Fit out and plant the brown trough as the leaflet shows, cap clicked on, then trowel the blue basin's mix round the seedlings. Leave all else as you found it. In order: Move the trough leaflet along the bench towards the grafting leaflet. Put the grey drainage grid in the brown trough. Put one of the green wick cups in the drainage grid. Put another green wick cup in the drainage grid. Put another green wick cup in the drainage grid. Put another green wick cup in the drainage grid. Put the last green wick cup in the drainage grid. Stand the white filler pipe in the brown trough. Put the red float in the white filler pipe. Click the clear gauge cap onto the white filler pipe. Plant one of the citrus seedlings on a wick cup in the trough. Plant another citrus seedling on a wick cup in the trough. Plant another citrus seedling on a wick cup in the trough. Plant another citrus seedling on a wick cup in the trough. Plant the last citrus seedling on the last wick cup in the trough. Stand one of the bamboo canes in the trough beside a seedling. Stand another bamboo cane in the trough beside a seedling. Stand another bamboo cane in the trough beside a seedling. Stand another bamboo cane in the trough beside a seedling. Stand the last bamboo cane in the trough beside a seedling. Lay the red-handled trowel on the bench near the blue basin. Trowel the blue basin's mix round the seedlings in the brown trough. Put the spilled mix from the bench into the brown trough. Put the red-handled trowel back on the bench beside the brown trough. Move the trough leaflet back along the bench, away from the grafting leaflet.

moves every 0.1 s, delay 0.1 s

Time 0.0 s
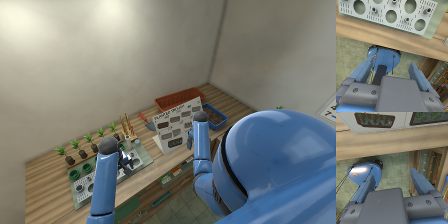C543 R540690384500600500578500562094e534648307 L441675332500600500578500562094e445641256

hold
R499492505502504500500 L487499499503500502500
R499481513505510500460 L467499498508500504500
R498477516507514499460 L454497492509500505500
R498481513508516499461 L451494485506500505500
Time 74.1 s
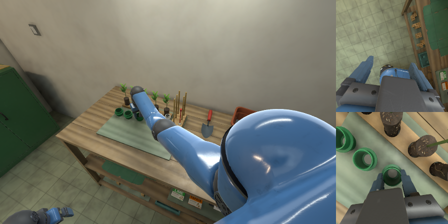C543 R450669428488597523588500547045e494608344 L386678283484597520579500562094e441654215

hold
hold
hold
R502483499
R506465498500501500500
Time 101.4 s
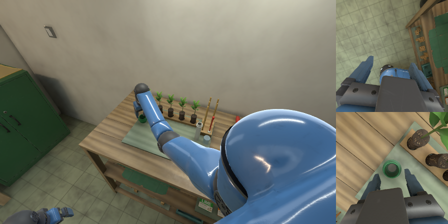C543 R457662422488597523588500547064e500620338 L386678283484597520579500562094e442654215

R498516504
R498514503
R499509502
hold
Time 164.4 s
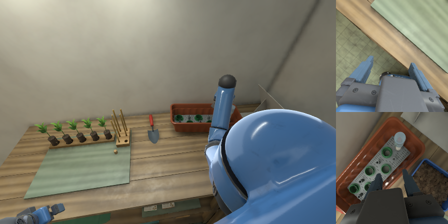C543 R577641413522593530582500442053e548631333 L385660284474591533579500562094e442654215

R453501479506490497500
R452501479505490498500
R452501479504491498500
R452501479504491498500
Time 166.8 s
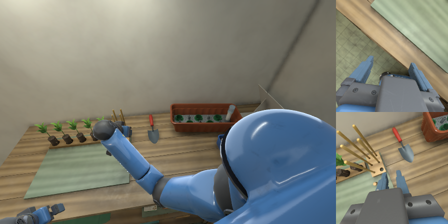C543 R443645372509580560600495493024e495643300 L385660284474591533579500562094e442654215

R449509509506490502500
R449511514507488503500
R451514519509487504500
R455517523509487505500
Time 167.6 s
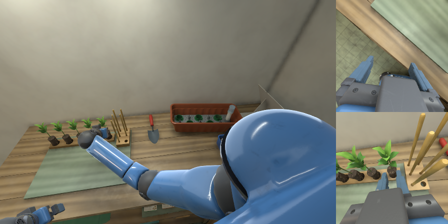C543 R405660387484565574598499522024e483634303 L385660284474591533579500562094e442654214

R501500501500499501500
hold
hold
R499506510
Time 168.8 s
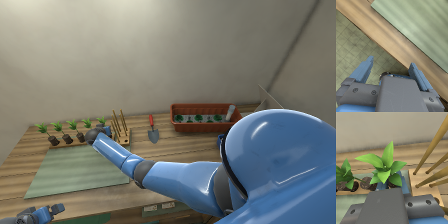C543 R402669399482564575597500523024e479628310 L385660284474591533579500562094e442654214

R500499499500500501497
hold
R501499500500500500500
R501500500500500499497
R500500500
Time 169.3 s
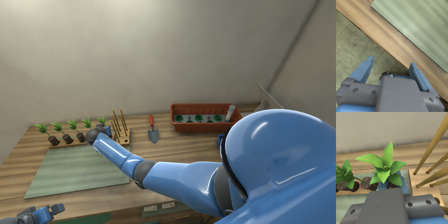C543 R402669399482564575597501523021e479629310 L385660284474591533579500562094e442654215

R499499500500500500497
hold
R500500499500500500497
hold
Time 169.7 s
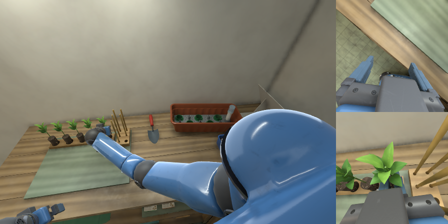C543 R402669399482564575597500523015e479628310 L385660284474591533579500562094e442654215

R501500500500500500497
hold
R500499500500500500497
hold
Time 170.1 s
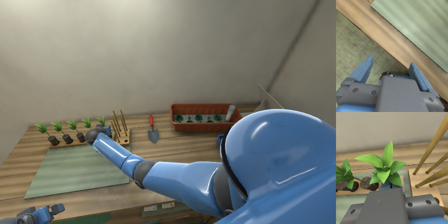C543 R402669399482564575597500523007e479628310 L385660284474591533579500562094e442654215

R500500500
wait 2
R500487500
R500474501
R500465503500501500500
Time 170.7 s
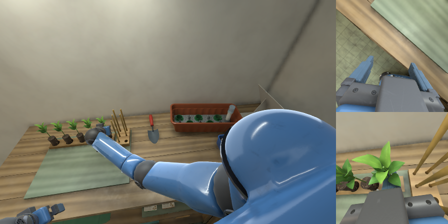C543 R402667399482564575597500523003e479628310 L385660284474591533579500562094e442654214

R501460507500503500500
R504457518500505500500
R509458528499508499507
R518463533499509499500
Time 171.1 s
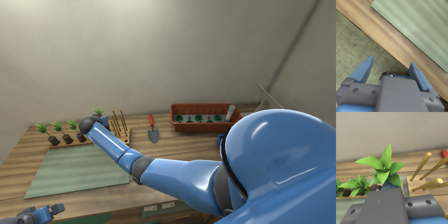C543 R403650403485564575598500519004e476624314 L385660284474591533579500562094e442654215

R528471532499509499500
R540479527500508500507
R549486520501506501500
R553494514501504500500
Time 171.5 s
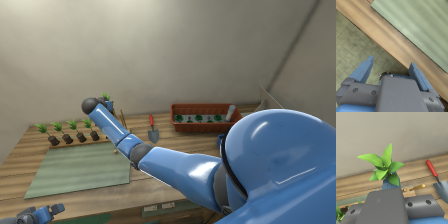C543 R415637416496565575600499506003e477618322 L385660284474591533579500562094e442654214

R554497511501503500500
R553499509
R553501509500502500500
R554501509500503500500
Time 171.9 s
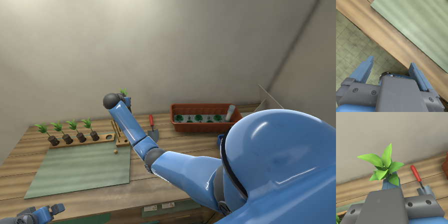C543 R439635422499565576600500502003e489628322 L385660284474591533579500562094e442654215

R554500510501504500500
R554498512501505500500
R553496514500506500500
R552496515500508500500
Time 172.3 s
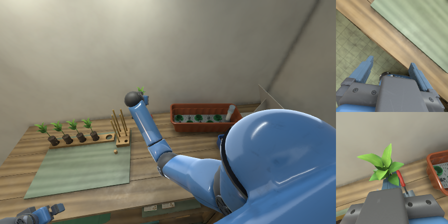C543 R463635426503564577600500496003e501634322 L385660284474591533579500562094e442654215

R553497516500509500500
R554498515500509500500
R554498513500510499500
R554500511500510499500
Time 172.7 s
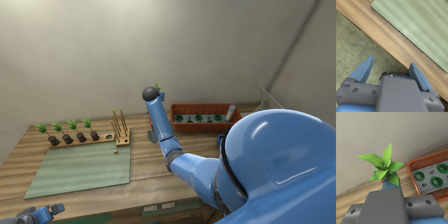C543 R487634433512564576599501484003e509635325 L385660284474591533579500562094e442654214

R555501509500510500500
R556502508500511500500
R555503507500512500500
R555505506500513500500
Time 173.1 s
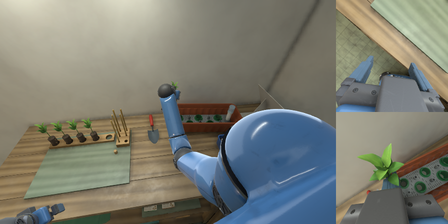C543 R512635438524565572595500468003e517635328 L385660284474591533579500562094e442654214

R555506505500513500500
R555508504500512500500
R555509502500512499500
R555511500500512499500
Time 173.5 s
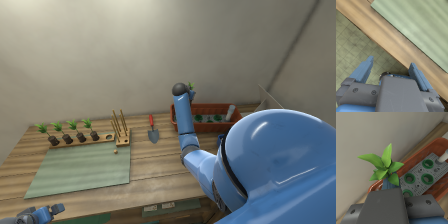C543 R537638440537565566587501450003e524635330 L385660284474591533579500562094e442654214

R554512499501512500500
R554512499501511500500
R554513498500511500500
R553515497500511500500
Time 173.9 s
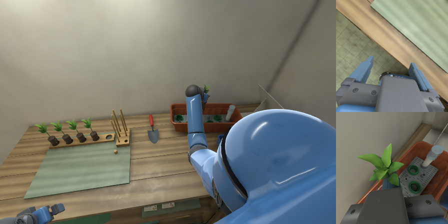C543 R561643440549564559576500436003e532635331 L385660284474591533579500562094e442654214

R551517496500510500500
R548521496500509500500
R542524496500508500500
R524516497500505500500
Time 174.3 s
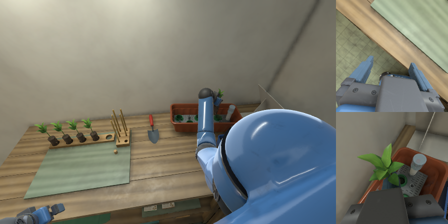C543 R584652439558565550565500424003e540633332 L385660284474591533579500562094e442654214

R506505499
hold
hold
hold
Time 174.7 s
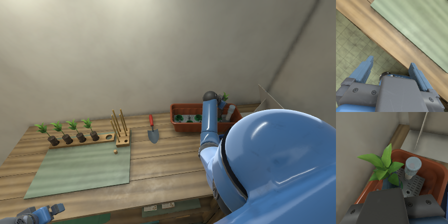C543 R591656438560565547562500421003e542633333 L385660284474591533579500562094e442654214

hold
R500499500
hold
hold
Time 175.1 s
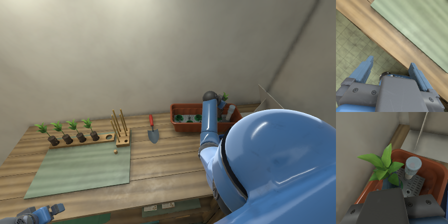C543 R591656438560565547562500421003e542633333 L385660284474591533579500562094e441654214

hold
R501500499503500502500
R502501499506500504500
R502507499
R500513499
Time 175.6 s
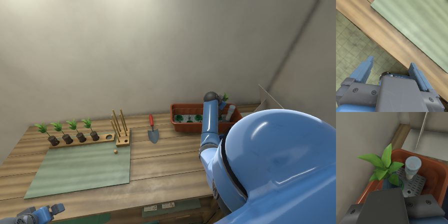C543 R591656438558564550562506422003e543634331 L385660284474591533579500562094e442654214

R500515500501500500500
R500516500
R500516499
R500514499
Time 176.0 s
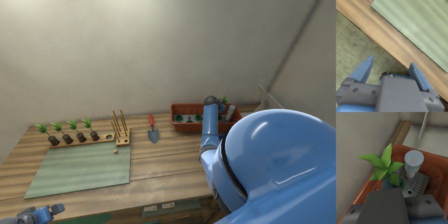C543 R591663438558564551562507422003e542635330 L385660284474591533579500562094e442654214

R500508499
hold
hold
hold
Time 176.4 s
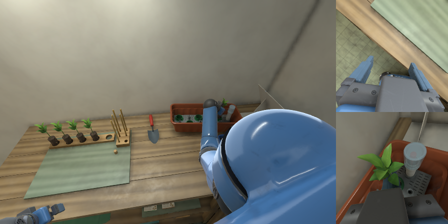C543 R591667438558564551562507422003e542635329 L385660284474591533579500562094e442654215

R500499500500500500519
hold
hold
hold
hold
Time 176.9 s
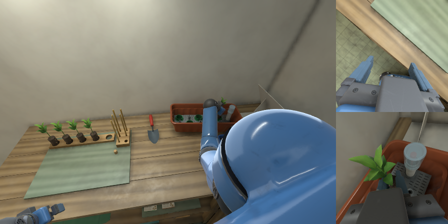C543 R591667438557564551562507422022e542635329 L385660284474591533579500562094e442654214

hold
R495494496
R486484488
R478477480500499500500
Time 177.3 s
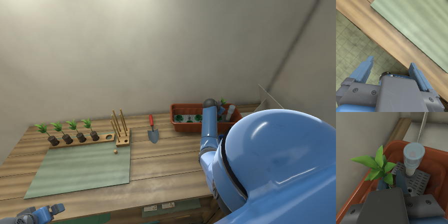C543 R589665436557564551562507422022e542636328 L385660284474591533579500562094e441654214

R474474475500498500500
R470475471500496500500
R467480467499492500500
R464484466499489499500
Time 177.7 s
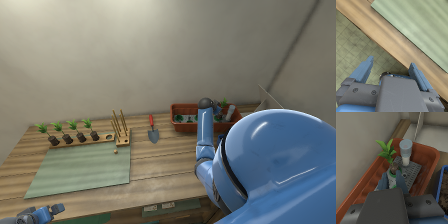C543 R577654425554564555566508425022e537642320 L385660284474591533579500562094e442654215

R461487466499487499500
R458489468499486500503
R456491470499485500500
R454492472499485499500
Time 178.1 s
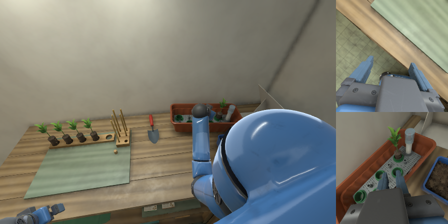C543 R559648410543564564580506440022e533649305 L385660284474591533579500562094e442654215

R452493474500485499500
R450495476500484500500
R450496477499484500500
R449496479499484500500
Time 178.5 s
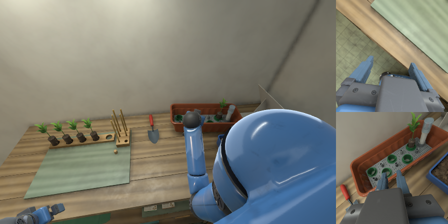C543 R537645399527564572592505461025e530653292 L385660284474591533579500562094e442654215

R447497480500484500500
R447499481500484499500
R446500482499484499500
R446501484499484500500
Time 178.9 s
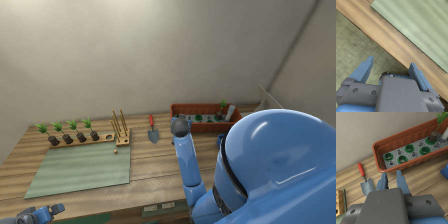C543 R514644390510564576599504484025e529654285 L385660284474591533579500562094e442654215

R445502485500484500500
R445502485500484500500
R445503485500484500500
R444504486500484500500
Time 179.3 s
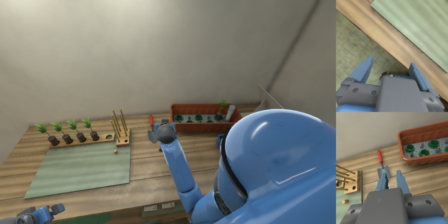C543 R490645383492564577600503507025e527654283 L385660284474591533579500562094e442654215

R444505487500484499500
R444506487500484499500
R444506487499485500500
R444507488499485500500
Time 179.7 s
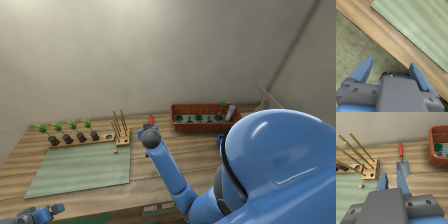C543 R465647378475564573595502530025e524654284 L385660284474591533579500562094e442654215

R444507490500486500500
R445507492500486500500
R445506494500486499500
R444506499500487499500
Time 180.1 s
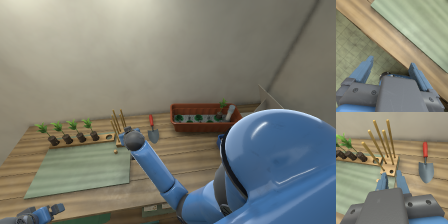C543 R441650374461564566587501549025e517652288 L385660284474591533579500562094e442654215

R444506504500487500500
R445506508500487500500
R447506512500487500500
R448506516500487500500
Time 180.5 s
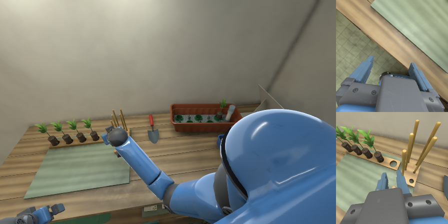C543 R417653376450565558576500565025e505648296 L385660284474591533579500562094e442654215

R449507518500487500500
R452511520501488501500
R455516522501490501500
R467514517500494500500
